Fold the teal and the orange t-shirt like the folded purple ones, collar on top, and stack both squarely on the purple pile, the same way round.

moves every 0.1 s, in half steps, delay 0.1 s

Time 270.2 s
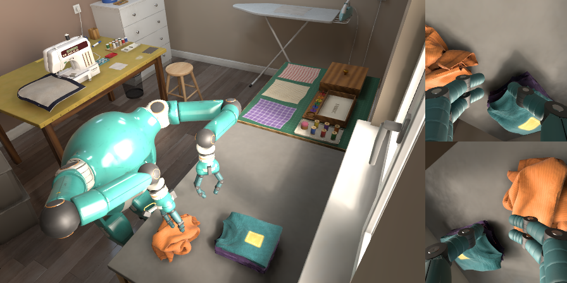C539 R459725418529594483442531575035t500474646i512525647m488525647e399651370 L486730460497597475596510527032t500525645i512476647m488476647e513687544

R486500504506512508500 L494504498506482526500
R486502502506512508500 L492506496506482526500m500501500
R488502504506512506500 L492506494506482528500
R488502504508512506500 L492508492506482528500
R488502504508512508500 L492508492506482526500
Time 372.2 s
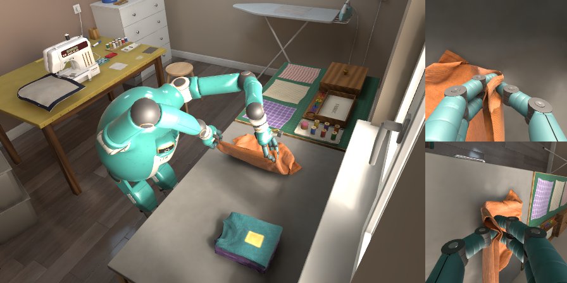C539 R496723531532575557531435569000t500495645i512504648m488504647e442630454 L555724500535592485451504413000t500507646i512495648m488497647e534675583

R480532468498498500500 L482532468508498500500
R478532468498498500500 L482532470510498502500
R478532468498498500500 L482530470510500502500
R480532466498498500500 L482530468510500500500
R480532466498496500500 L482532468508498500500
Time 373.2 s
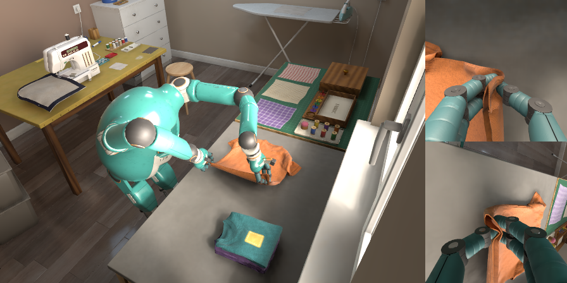C539 R485741512528578556527438573000t500496645i512504648m488504647e438640439 L545742482534594501453518414000t500507646i512495648m488497647e526683555

R478530466496496502500 L480530466508498498500
R478528464496496502500 L480528466508500498500
R478526464496498502500 L480526466508500498500
R478522464496498502500 L478524466508498498500
R477520462e470520468 L478524464510498496500
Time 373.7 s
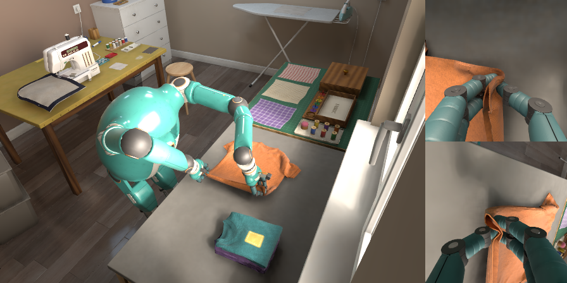C539 R479749502526580554526440576000t500496645i512504648m488504647e434645433 L540750473535593509454525415000t500507646i512495648m488497647e517687541

R477520460496500502500e468522468 L478522464510498496500
R480516466e474516476 L480518468510498498500
R484510476498500502500e480510484 L486512478508498498500
R492506486498500502500e488504492 L492506488
Re496502498
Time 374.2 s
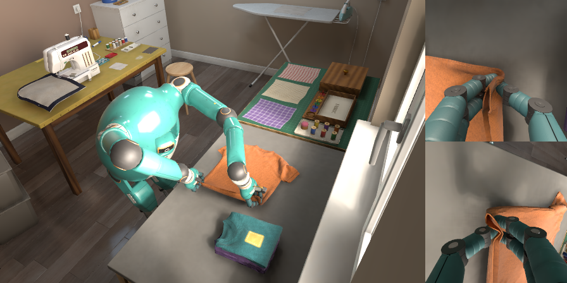C539 R474753494525582552527442577000t500496645i512504648m488504647e428649426 L535755466537591517456533417000t500507646i512495648m488497647e505691529

R500500500
hold
hold
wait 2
Rt500522487 L500502500
R498502498t500518490i500483491m500485492 L500502498500500502500t500480489i500517491m500515492
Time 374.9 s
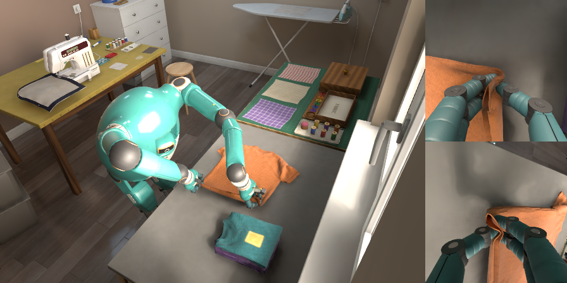C539 R474753494525582552527443578000t500496645i512504648m488504647e428649427 L535755465537591517456533417000t500507646i512495648m488497647e506691529

R498504498t500504496i500497496m500498496 L500504498t500494495i500504496m500502497
R498504498t500498500i500501499m500502499 L498504498t500500499i500499498m500497499
R498504498t500487500i500511499m500511499 L498504498500500502500t500511500i500489499m500487500
Rt500493501i500506499m500505500 L500504498t500505501i500494500m500493501
R500502496t500486500i500513499m500512500 L500504498t500513500i500487500m500487500
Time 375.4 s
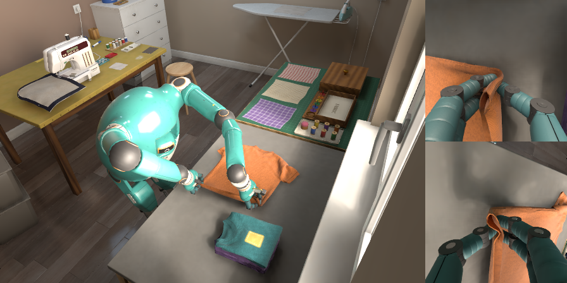C539 R473754493524582552527443578004t500489645i512509647m488510646e428649426 L535755465536592517456532416005t500512646i512490646m488490646e505691529

R500502496t500496500i500505500m500505500 L498504498498500502500t500504500i500496500m500496500
R498504498t500492500i500508500m500509500 L498504498t500508500i500492500m500492500
R498504498t500496500m500505500 L500504498t500503500i500496500m500496500
R498504498t500494500i500507500m500507500 Lt500506500i500493500m500493500
L500502498500500502500
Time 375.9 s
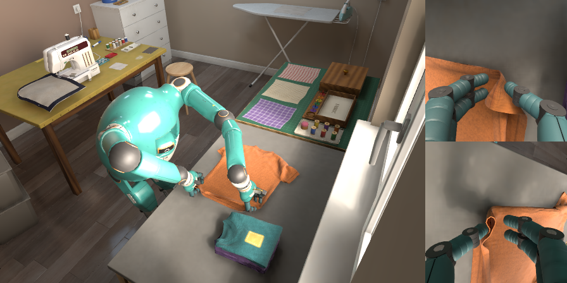C539 R473755492524582552527443578025t500478645i512520646m488520646e427650426 L534757464535592516455531416024t500521646i512480646m488480647e504692528

R500502498 L500502498i500497500
hold
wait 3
L500500500
R500498502498498500500t500499500 L500496500498500500500
R498496502492494500500 L500488498
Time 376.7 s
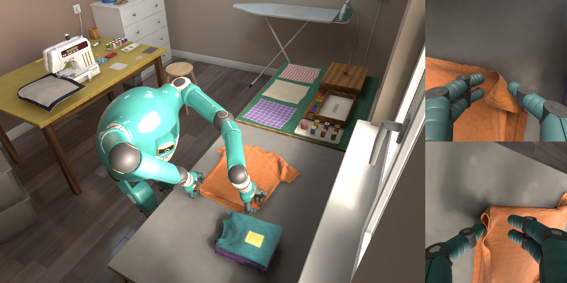C539 R473755492524582552527443578032t500475645i512524646m488524646e428650426 L534757464534593516455531416031t500525646i512476646m488476647e504692528

R498494502484492498500t500498500i500501500m500501500 L500480498496500502500t500501500i500499500
R498490502480490498500t500499500e537442561 L498476498494498504500
R498490502478488500500t500498500i500502500m500502500e523456546 L500474500492498504500m500499500
R498492500476486500500t500499500e519468540 L502472498492498502500i500499500
R498494502472484498500t500499500i500502500e508492512 L502470500492498502500t500501500m500499500
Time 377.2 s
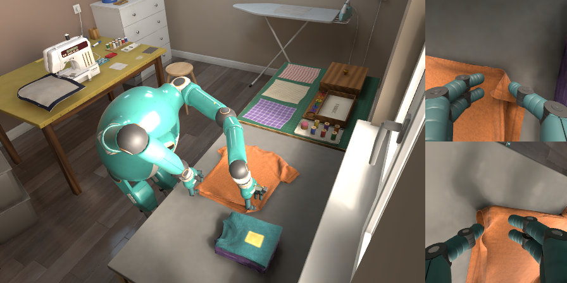C539 R472753492521589540519456588035t500473645i512525646m488525646e435638438 L534751464532594511455525414033t500526646i512476647m488476647e508688531

R502494502472484498500m500501500e502508496 L502466502492496504500
R502498498472484500500e510508502 L502470504490494504500
R502500498472480502500e522502516 L504470508490490504500
R504500500474478502500t500499500m500501500e526502520 L506468514490488504500i500499500m500499500
R506502500474478502500e528504520 L506472520490488502500
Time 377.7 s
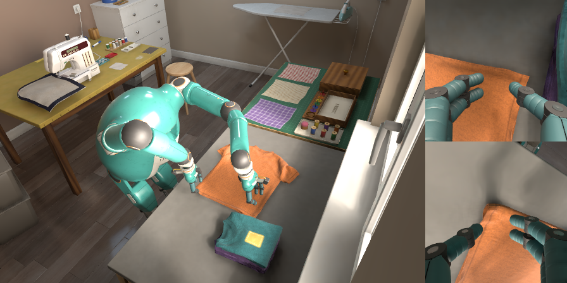C539 R473752492517597518503481598037t500473645i512527646m488526646e439639441 L535743465528596505460516410034t500526646i512475647m488475647e514684537

R506504498474478502500e530508520 L508474526490490502500
R508504498474480502500e530510520 L510472530490490504500
R508502500474480502500t500499500i500501500m500501500e532512522 L510472532488488504500t500501500i500499500m500499500
R506504500474478502500e532514522 L508476534490488502500
R506502498474478502500e530514520 L508474534490488502500
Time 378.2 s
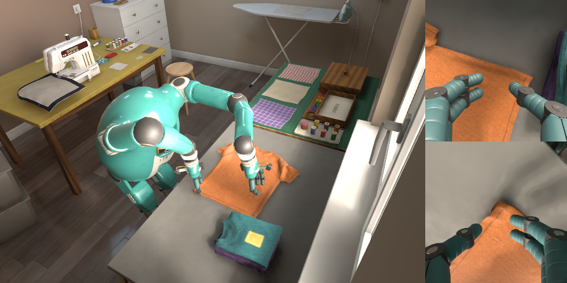C539 R474753491513599497483505598039t500471645i512527646m488527646e447642446 L537735472526596498470506405036t500527646i512474647m488474647e523680549

R504504496478480502500 L507478538490484504500
R504502496484482502500 L509474540488478506500
R504504496486482502500 L509474546488476506500
R502504496486482502500e516506514 L511476552488476504500
R502504494486482502500e514516502 L511478558488478504500
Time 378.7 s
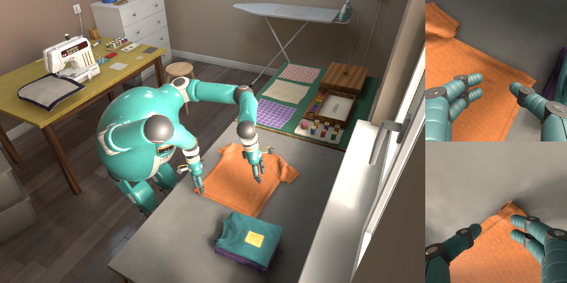C539 R475754490513598483467520592040t500471645i512528646m488528646e451643451 L539729481524597493485496401037t500527646i512474647m488473647e528679560

R502504494486484502500 L509480560488478506500
R502504492488486502500 L509482558490476506500
R504500492490488500500 L509486558490474506500
R502500490494492500500 L507488560492472504500
R502502488 L505490562494472504500
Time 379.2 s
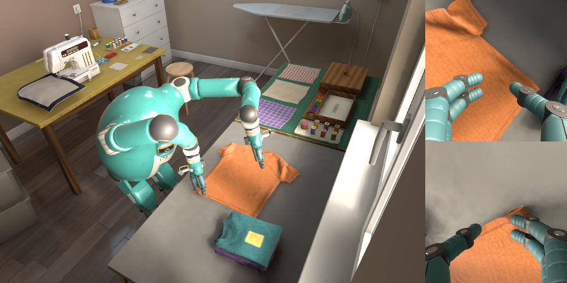C539 R476755487515595474454531583040t500471645i512528646m488528646e454645454 L542724499522597487511484402037t500527646i512474647m488473647e534678582

R504502484 L505492562494472504500
R504500484 L505492560494472504500
R506500484 L501494554494474506500
R508500484 L499498546494476506500
R516502482 L499500540496478504500
